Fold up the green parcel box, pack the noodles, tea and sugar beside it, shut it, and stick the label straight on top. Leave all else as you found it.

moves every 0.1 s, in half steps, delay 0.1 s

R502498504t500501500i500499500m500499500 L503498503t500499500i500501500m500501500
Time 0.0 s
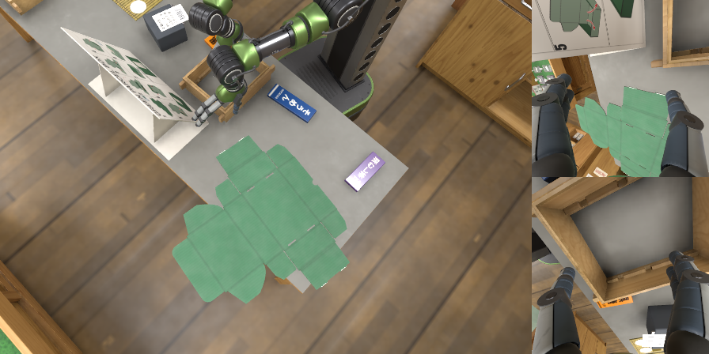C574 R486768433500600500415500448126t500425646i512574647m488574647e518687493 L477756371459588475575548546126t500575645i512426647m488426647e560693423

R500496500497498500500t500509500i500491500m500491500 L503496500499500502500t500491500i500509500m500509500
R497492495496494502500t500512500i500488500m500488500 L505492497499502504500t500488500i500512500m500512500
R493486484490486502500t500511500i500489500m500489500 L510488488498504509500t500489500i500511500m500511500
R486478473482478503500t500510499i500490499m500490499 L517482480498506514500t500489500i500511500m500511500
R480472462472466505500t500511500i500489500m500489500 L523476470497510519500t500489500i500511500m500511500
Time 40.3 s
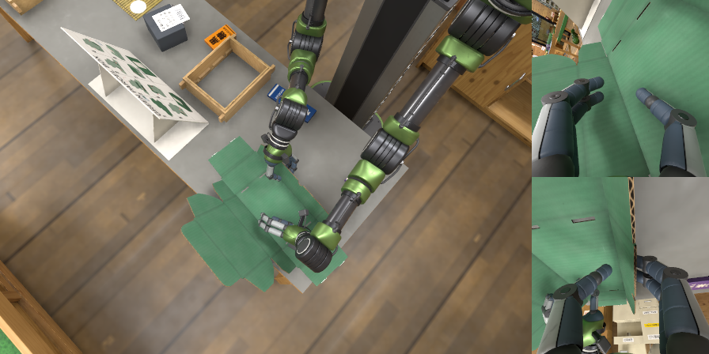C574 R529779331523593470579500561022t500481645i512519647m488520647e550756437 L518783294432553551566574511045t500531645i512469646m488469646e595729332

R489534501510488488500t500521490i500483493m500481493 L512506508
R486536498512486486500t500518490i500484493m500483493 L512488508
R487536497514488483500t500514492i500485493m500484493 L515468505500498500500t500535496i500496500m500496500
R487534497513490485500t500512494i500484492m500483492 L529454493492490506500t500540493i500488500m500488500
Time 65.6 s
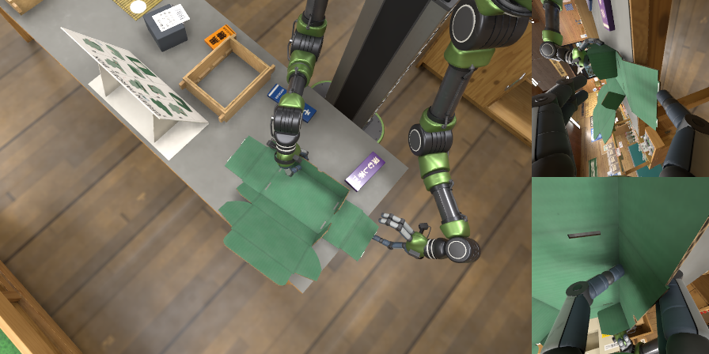C574 R544788340542591495551481584000t500498642i512511644m488512644e549756438 L606783287418522553500592461098t500561644i512446647m488446647e641752351

L492466522486514520500t500491502
L497464519483510517500t500491502
L500468516484506515500t500492501
L500474513487504512500t500493501
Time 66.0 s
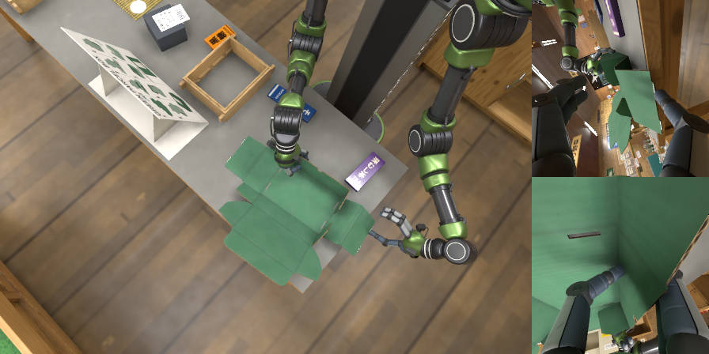C574 R544788340542590495551481584000t500498642i512511644m488512644e549756438 L605779290420518558488589456093t500557645i512446647m488446647e641753352

L498482509
hold
L497494503499502502500t500502500
Lt500504499
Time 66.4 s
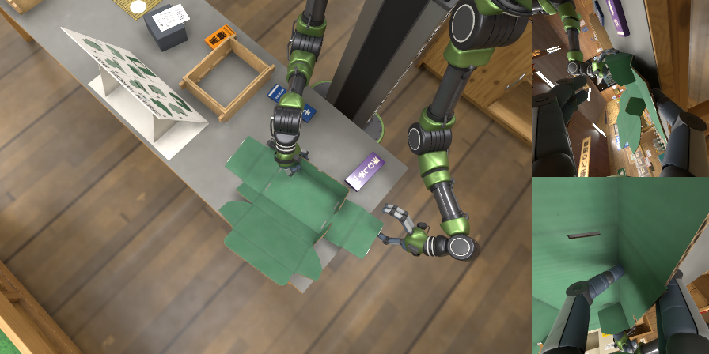C574 R543788340542590495551481584000t500498642i512511644m488512644e549756438 L605776291420517558483585451087t500551646i512446647m488446647e641753353

Lt500504499
hold
hold
hold
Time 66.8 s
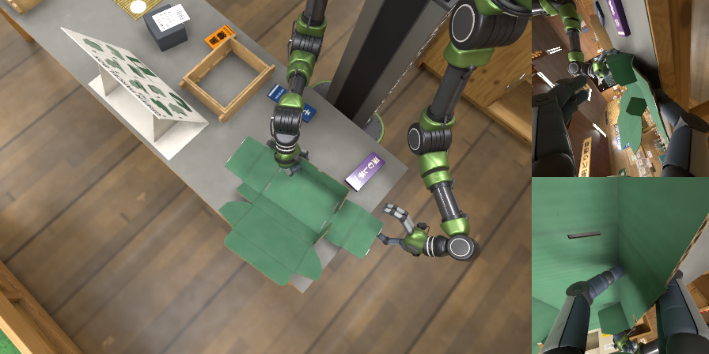C574 R544788340542590495551481584000t500498642i512511644m488512644e549756438 L605775292421517559482585451092t500555645i512446647m488446647e641753353

L500498503
hold
hold
L500498503
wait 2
L498486509493502505500t500503500i500497500m500497500
L494472516485502511500t500505500i500496500m500496500
L485450530472506521500t500506500i500496500m500496500
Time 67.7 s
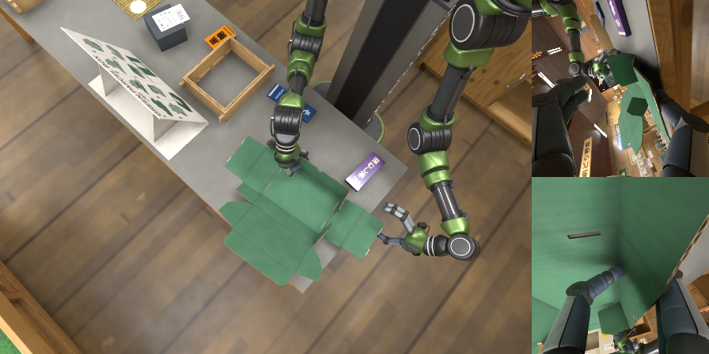C574 R544788340542590495551481584000t500498642i512511644m488512644e549756438 L605774292421517559480584449096t500558645i512444647m488444647e641754354

L475432542461508530500
R503510503504500498500 L462430544462512541500
R503510500507500495500 L451438539472518552500
R503510500512500492500 L446460523496524560500
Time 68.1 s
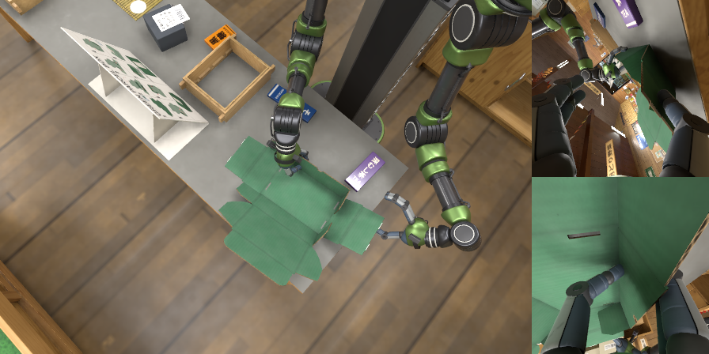C574 R544788340542590496551480584000t500498642i512511644m488512644e549756438 L601765298421516559467570437103t500562645i512442647m488442647e640756360

R501510498515500489500 L445480503519530564500t500499501
R503512500518500489500 L441502486530528554500t500494501i500503500m500503500
R502514501513500490500 L431518476527522539500t500492501i500505500m500505500
R503514503511500493500 L421532469515508516500t500496500i500502500m500502500
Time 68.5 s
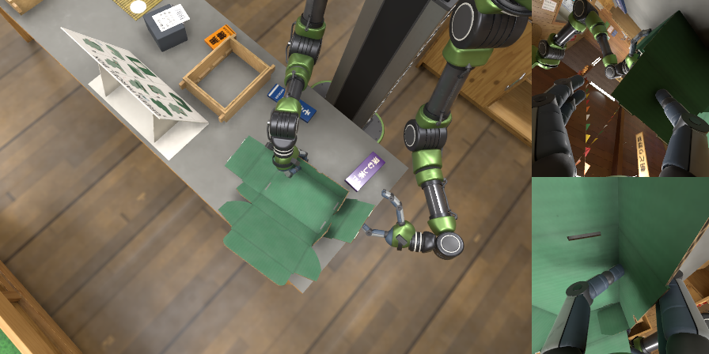C574 R543788339547588503550471582000t500498642i512511644m488512644e548755433 L591762298431485571436558450096t500557646i512444647m488444647e638753353

R505516504 L412542464504498495500t500503500i500496500m500496500
L411546456497490482500t500509500i500491500m500491500
L415546449495488475500t500505500i500495500m500495500
Rt500523484i500481491m500480491 L419544441496488473500t500507499i500495500m500494500
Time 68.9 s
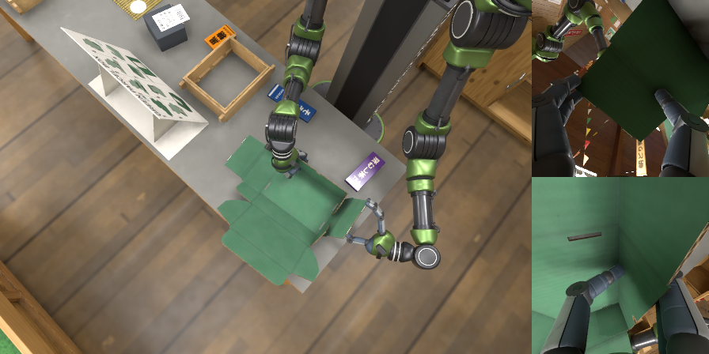C574 R543788339548587504549469581000t500498642i512511644m488511644e547754432 L578768291429486569439562450111t500562646i512435646m488432646e634750346

L421542438499490473500t500506499i500496500m500500501
L423538445501498480500m500504502
L426534461503506487500t500499500i500504502m500509504
L435526481507514498500t500492501i500514504m500518506
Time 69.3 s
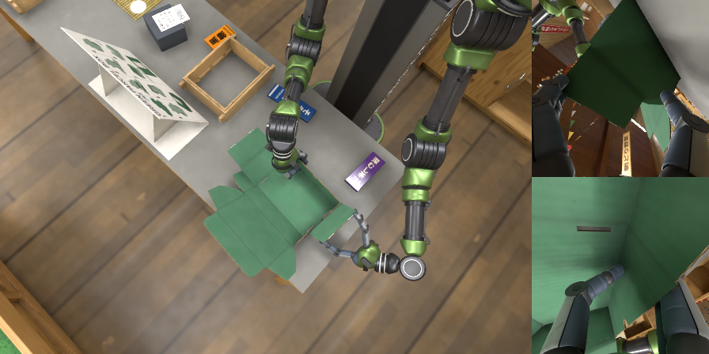C574 R543788339547588503551470581000t500498641i512513645m488509643e547754432 L569773283427492568446568450126t500567645i512423643m488417641e630746338

L445518500508518506500t500491501m500521508
L462510510506514508500t500493502i500519506m500523509
L477506515505506507500t500495501i500519506m500523509
L487504512502498504500t500498500i500519506m500523509
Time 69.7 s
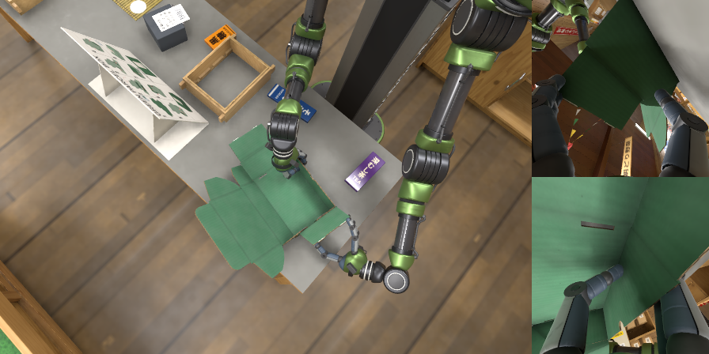C574 R543788339546589502553472580000t500497641i512514645m488508643e548754433 L562775282435485574439568460124t500558647i512420642m488414639e624734325

L491504511502494504500t500501500i500518506
L494504510502492504500t500501500
L497504510503492503500
R509516508 L497504510t500501500m500522509
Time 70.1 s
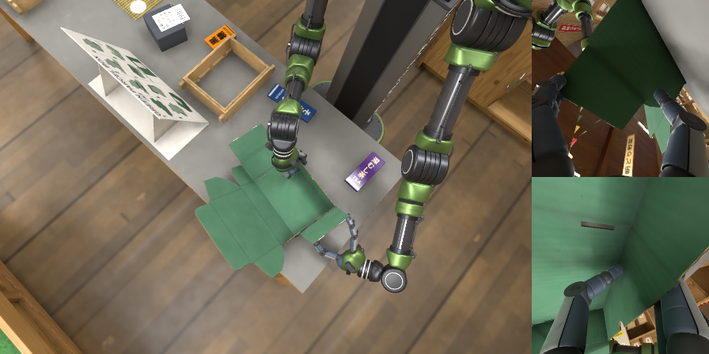C574 R543788339546589502553471580000t500497641i512514645m488508643e548754433 L561774283435480573436567462122t500558647i512422643m488415640e624734325

L498502512500492497500t500501500
L497502513500494494500t500499500i500517505m500522508
L497502513498494490500t500497500i500517505m500522508
L501494511498498490500t500495500i500509502m500512503
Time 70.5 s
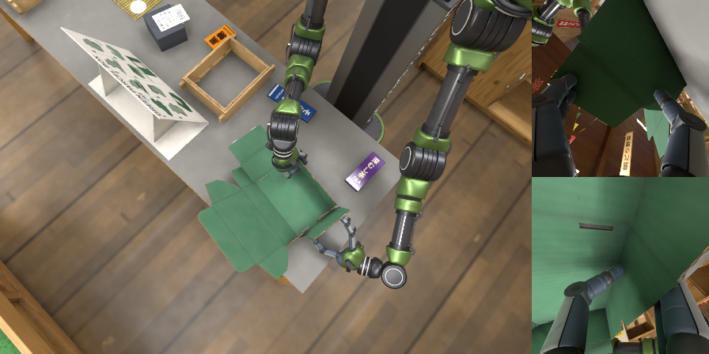C574 R543788339546589502552471580000t500497641i512514645m488509643e548754433 L561774285433480572438569462107t500558647i512436647m488432647e624738328

L504492511499498489500t500494500i500507501m500508501
L502492510499500489500t500494500i500507500m500508501
L501494508499500489500t500493500i500507500m500508500
L499496507t500492500i500508500m500508500
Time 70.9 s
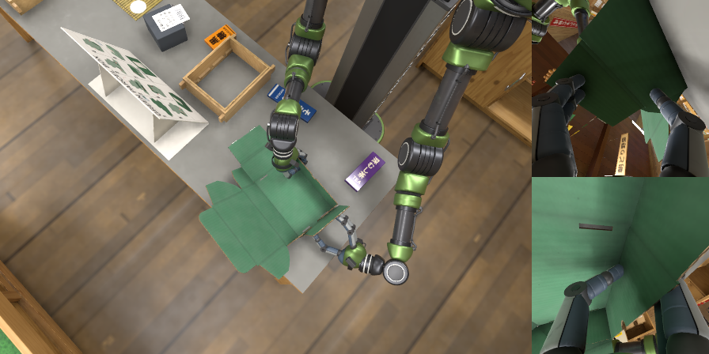C574 R543788339546589503552470580000t500497641i512514645m488509643e548754433 L561773286432485571443572461091t500551647i512444648m488442648e625741333

L499498507500500494500t500491499i500508500m500509500
Lt500490498i500509499m500510499
Lt500488498i500511499m500512499
Lt500487497i500514498m500514498
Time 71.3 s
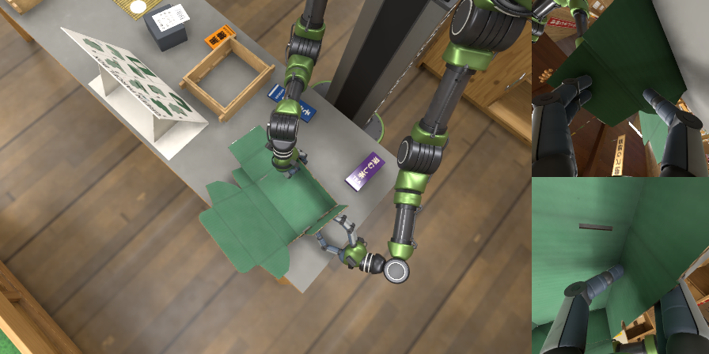C574 R543788339546589503552470580000t500497641i512514645m488509643e548754433 L561773287431487572445574461070t500540646i512454648m488452648e626743335

Lt500508500i500498499m500500499
Lt500513501
Lt500513501m500492500
Lm500494500
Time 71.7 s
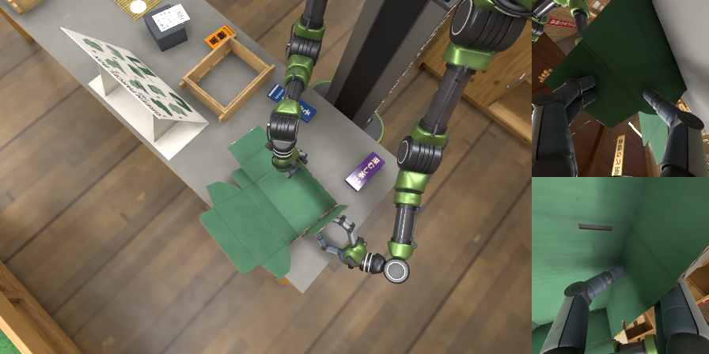C574 R543788339547588503551470580000t500497641i512514645m488509643e548754433 L561773287431487572445574461073t500545646i512455647m488456646e626743335

Li500499500
R506514505 Lm500497500
R506512505
R506508505
R506504505 L500498503
R506502505 L503498503500498500500
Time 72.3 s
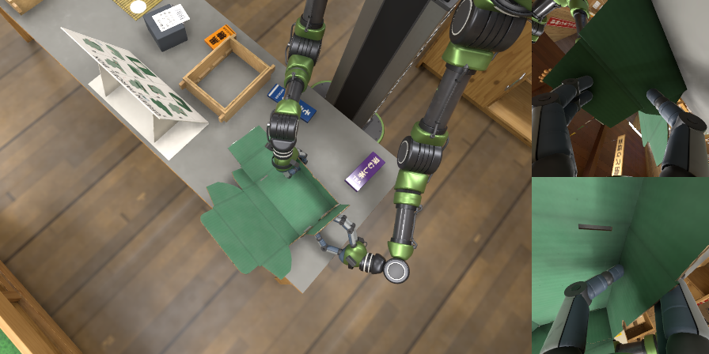C574 R543788339547588503551470580000t500497641i512514645m488509643e548754433 L561773286431487572445574461076t500547645i512454646m488452646e626743335

L510498506500496500500
R505500504 L518498510500490500500m500501500
L527498515500486500500
L533498517500482500500m500502501
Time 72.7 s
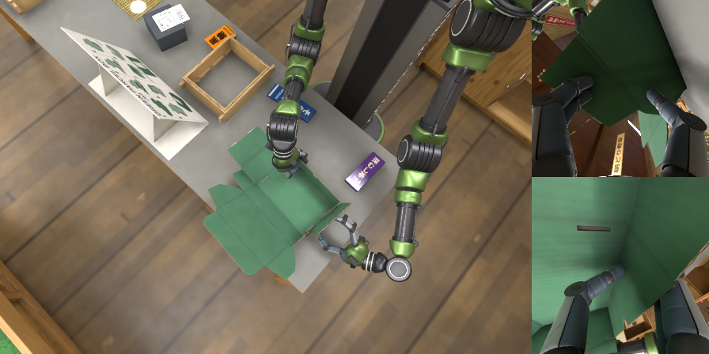C574 R543788340548588504550469581000t500497641i512513645m488509644e548754433 L563773287429487569447574459076t500547645i512454646m488452646e628746339

L537498521500480500500
L539498522500478500500m500502501
L537498524500478500500m500501500
L537498524500478500500
